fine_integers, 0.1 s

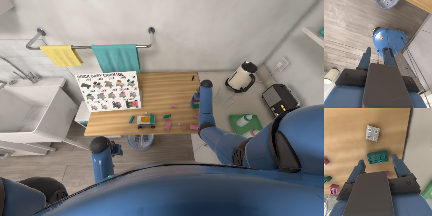R 550 -380 42, 0 0 -100, -7 -100 0, 81. L 265 234 91, 0 0 -100, 0 -100 0, 40. Base. Head -10 59. Camera 97 -11 833, 51 -9 -86, -17 -99 0
55046,-38004,4201,31375,-1053,-41,8116,26481,23399,9083,-31411,-25,-4,4038,0,0,0,-1725,10306

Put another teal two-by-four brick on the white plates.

55027,-37989,3068,31373,-1106,-31,8116,26473,23391,9087,-31409,-25,-3,4038,7,-2,-6,-1747,10311
